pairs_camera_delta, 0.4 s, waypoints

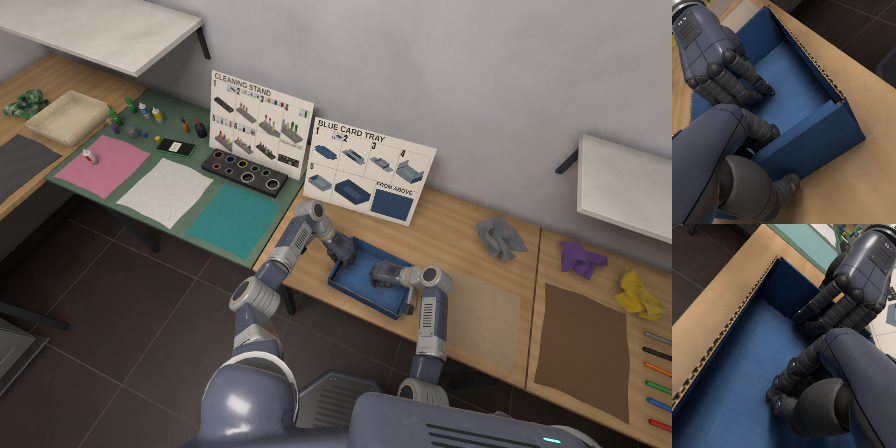R 134 198 1036, -16 44 88, -86 -50 9, 0, tips 15 46 122, 23 50 125, 4 45 122, -13 51 121, -28 53 109. L 11 131 1060, -2 52 85, -88 -42 23, 4, tips 17 -41 122, 24 -59 126, 5 -60 124, -12 -62 120, -27 -60 109. Base. Camera 1004, 5 -50 -86

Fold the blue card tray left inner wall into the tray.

R: position x=+1 y=+11 z=+12 rotation rx=-0.7 ry=+0.7 rz=-0.7 thumb thumb_x=+5 thumb_y=+27 thumb_z=-15 index index_x=-4 index_y=-18 index_z=-9 middle middle_x=+0 middle_y=-3 middle_z=-2 little little_x=+0 little_y=+0 little_z=+0 | L: position x=-2 y=-2 z=+1 rotation rx=+0.1 ry=+0.0 rz=-0.1 grip=-4 thumb thumb_x=+1 thumb_y=-18 thumb_z=-8 index index_x=-5 index_y=+17 index_z=-7 middle middle_x=+0 middle_y=+6 middle_z=-3 ring ring_x=+0 ring_y=+0 ring_z=+1 little little_x=+1 little_y=+1 little_z=+0 | base forward=+0 left=+0 turn_left=+0.0
